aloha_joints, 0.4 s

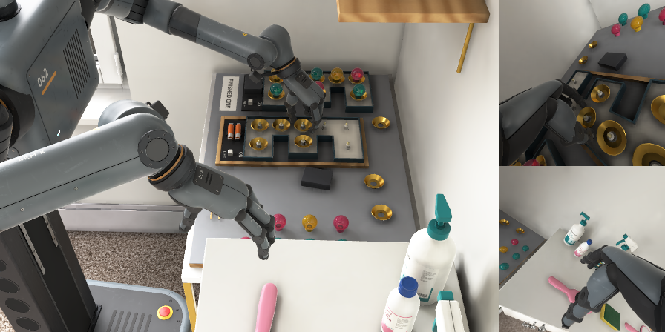R joints 72 111 -58 131 -92 61 -135, 450 -241 1162, -1 -1 -100, 100 1 -1, 96, tips 17 -13 122, 29 106 123, 6 107 125, -18 107 121. L joints -2 55 -16 101 57 -44 -8, 520 380 828, 0 0 -100, -92 40 0, 27, tips 17 -16 124, 26 -75 125, 6 -44 73, -13 -40 65. Torso joints 727. Camera 586 -766 1850, -13 68 -72, 99 15 -3
[-0.041, 0.968, -0.283, 1.761, 0.998, -0.775, -0.144, 0.28, 0.017, -0.016, 0.124, 0.026, -0.075, 0.125, 0.006, -0.044, 0.073, -0.013, -0.040, 0.065, 1.249, 1.936, -1.017, 2.281, -1.609, 1.072, -2.350, 1.00, 0.017, -0.013, 0.122, 0.029, 0.106, 0.123, 0.006, 0.107, 0.125, -0.018, 0.107, 0.121, 0.727]

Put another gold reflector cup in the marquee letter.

[-0.041, 0.969, -0.283, 1.761, 0.998, -0.775, -0.144, 0.34, 0.017, -0.013, 0.124, 0.026, -0.078, 0.125, 0.006, -0.044, 0.074, -0.013, -0.040, 0.066, 1.249, 1.936, -1.017, 2.281, -1.609, 1.072, -2.350, 1.00, 0.017, -0.013, 0.122, 0.029, 0.106, 0.124, 0.006, 0.107, 0.125, -0.018, 0.107, 0.121, 0.727]
